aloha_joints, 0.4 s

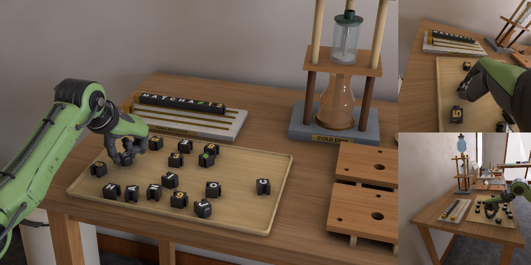R joints -1 5 118 -78 29, 479 -180 23, 9 20 -98, 92 -39 1, 10, tips 15 30 124, 15 66 125, 7 44 68, -10 41 61. Torso joints 682. Base. Camera -246 -778 596, 76 44 -49, 50 -87 0
[-0.021, 0.096, 2.065, -1.364, 0.508, 0.10, 0.015, 0.030, 0.124, 0.015, 0.066, 0.125, 0.007, 0.044, 0.068, -0.010, 0.041, 0.061, 0.682, 0.000, 0.000, 0.000]

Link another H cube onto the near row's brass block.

[0.034, 0.055, 2.037, -1.425, 0.010, 0.00, 0.015, 0.032, 0.124, 0.015, 0.064, 0.125, 0.007, 0.044, 0.069, -0.010, 0.041, 0.061, 0.682, 0.000, 0.000, 0.000]
